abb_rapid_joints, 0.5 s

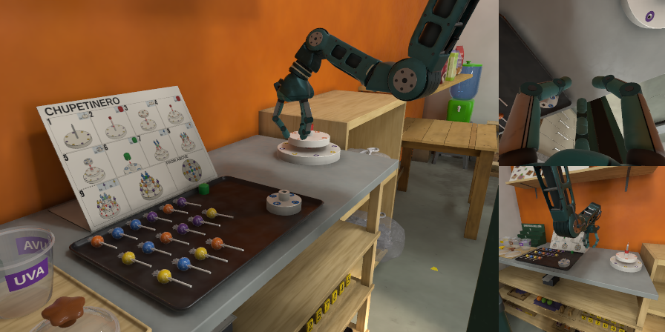R joints -12 12 100 25 -86 141, 461 123 971, -6 -5 -100, -56 -82 7, 39, tips 0 -28 152, 24 14 152, -24 14 153. Torso joints 828. Base. Camera -361 793 1237, 80 -50 -33, -53 -85 -1
MoveAbsJ [-12.0,12.4,100.5,24.8,-86.2,141.0], vmax, fine, tool0;
g_MoveTo 39.0;
Set_thumb [0.0,-27.6,152.4];
Set_index [24.0,13.8,152.5];
Set_middle [-24.4,14.1,152.8];
Set_torso [827.9];
Set_base [0.0,0.0,0.0];

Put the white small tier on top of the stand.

MoveAbsJ [-27.3,7.4,105.5,33.2,-91.7,128.0], vmax, fine, tool0;
g_MoveTo 39.1;
Set_thumb [0.0,-27.8,152.5];
Set_index [24.3,13.6,152.4];
Set_middle [-24.1,14.3,152.9];
